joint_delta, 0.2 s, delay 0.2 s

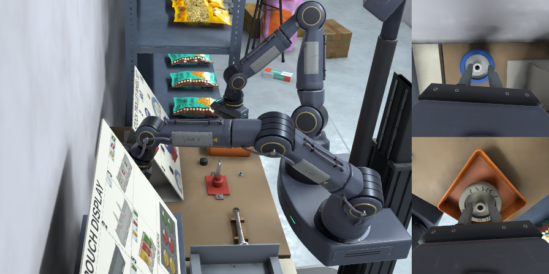R joints 33 2 18 128 -27 48 -36, 302 -313 47, 0 0 -100, 62 -79 0, 35. L joints -14 56 3 48 -26 62 11, 699 75 108, 34 -6 -94, -19 -98 0, 34. Torso joints 431. Camera 742 1247 1025, -19 -83 -52, -98 19 6

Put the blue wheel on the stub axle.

L509499499517500483498500
